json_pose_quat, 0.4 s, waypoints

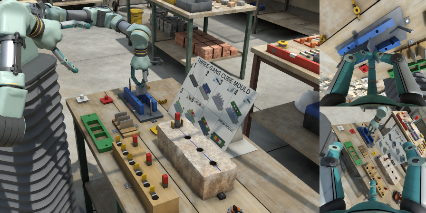R 358 -68 467, 19 79 -58, 97 -23 2, 142, tips 0 -82 147, 71 41 147, -71 41 147. L 442 401 127, -1 1 -100, 65 -76 -1, 0, tips 0 10 145, 6 -5 143, -3 -5 144. Base. Camera 881 -1011 831, -21 85 -49, 97 24 0
{"right": {"position": [0.358, -0.068, 0.467], "rotation": [0.280, -0.693, -0.556, -0.365], "gripper": 0.142, "thumb": [0.000, -0.082, 0.147], "index": [0.071, 0.041, 0.147], "middle": [-0.071, 0.041, 0.147]}, "left": {"position": [0.442, 0.401, 0.127], "rotation": [0.006, -0.938, -0.347, 0.004], "gripper": 0.000, "thumb": [0.000, 0.010, 0.145], "index": [0.006, -0.005, 0.143], "middle": [-0.003, -0.005, 0.144]}, "base": [0.000, 0.000, 0.000]}

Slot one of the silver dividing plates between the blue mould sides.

{"right": {"position": [0.358, -0.068, 0.466]}, "left": {"position": [0.443, 0.400, 0.065], "rotation": [0.025, -0.933, -0.358, 0.016], "gripper": 0.038, "thumb": [0.000, -0.020, 0.123], "index": [-0.026, 0.015, 0.111], "middle": [0.027, 0.016, 0.109]}}
